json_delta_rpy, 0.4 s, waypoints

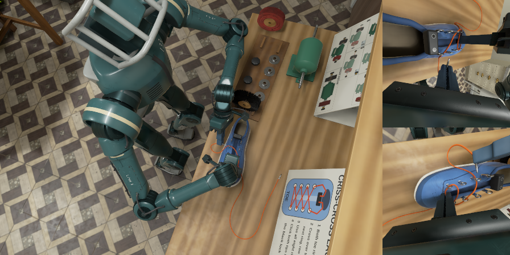R 434 -176 86, 1 35 -94, 0 94 35, 1. L 367 -98 105, 11 -60 -79, -22 -79 57, 3. Base. Camera 471 -415 1252, -19 28 -94, 94 32 -10

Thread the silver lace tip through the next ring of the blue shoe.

{"right": {"position": {"x": -1.2, "y": 3.9, "z": 20.1}, "rotation": {"roll": -0.1, "pitch": -0.1, "yaw": 0.0}, "grip": 0.00}, "left": {"position": {"x": 0.1, "y": -0.1, "z": 0.2}, "grip": 0.00}, "base": {"forward": 0.1, "left": 0.0, "turn_left": 0.0}}
